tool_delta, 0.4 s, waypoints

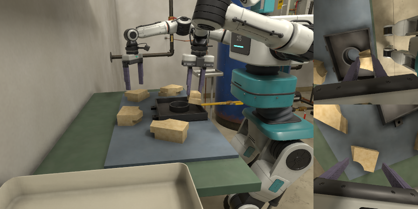R -131 262 1098, 0 100 0, -45 0 -89, 119. L 157 259 893, -10 100 0, 99 10 8, 40. Base. Camera 356, -1 33 94, 100 4 0

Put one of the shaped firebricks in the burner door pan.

R500500500 L499501503500499500490 B500500500
